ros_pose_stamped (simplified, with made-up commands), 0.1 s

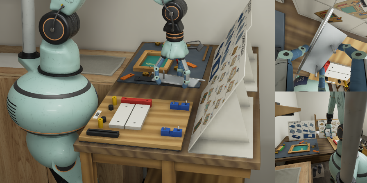R 290 -283 108, 0 0 -100, -82 -57 0, 90, tips 0 -46 148, 48 30 147, -47 31 147. Base. Camera -561 -1524 766, 44 79 -42, 86 -50 -3
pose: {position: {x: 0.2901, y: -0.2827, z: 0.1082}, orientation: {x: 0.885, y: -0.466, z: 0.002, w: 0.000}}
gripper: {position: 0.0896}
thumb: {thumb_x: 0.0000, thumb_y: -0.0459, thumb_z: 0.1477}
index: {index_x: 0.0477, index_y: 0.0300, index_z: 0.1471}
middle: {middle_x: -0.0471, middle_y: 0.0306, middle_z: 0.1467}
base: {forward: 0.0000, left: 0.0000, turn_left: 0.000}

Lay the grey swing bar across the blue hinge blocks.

pose: {position: {x: 0.2603, y: -0.3121, z: 0.1092}, orientation: {x: 0.780, y: -0.625, z: 0.000, w: 0.001}}
gripper: {position: 0.0747}
thumb: {thumb_x: 0.0000, thumb_y: -0.0262, thumb_z: 0.1435}
index: {index_x: 0.0412, index_y: 0.0161, index_z: 0.1468}
middle: {middle_x: -0.0405, middle_y: 0.0165, middle_z: 0.1464}
base: {forward: -0.0001, left: 0.0000, turn_left: 0.000}
